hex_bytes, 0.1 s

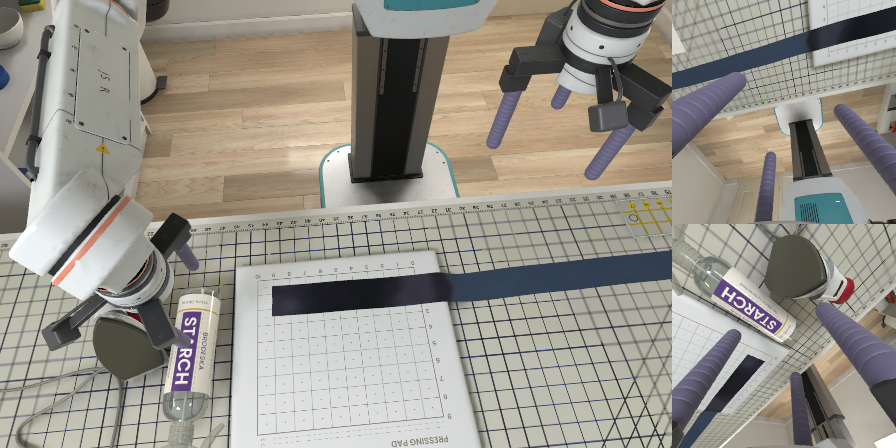R -231 544 228, -11 98 17, -99 -10 -3, 100. L 249 411 381, 0 100 0, -100 0 -8, 116. Camera 682, -2 85 53, 100 2 0

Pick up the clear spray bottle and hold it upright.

89D80888E8728547E0235800801800800800800000
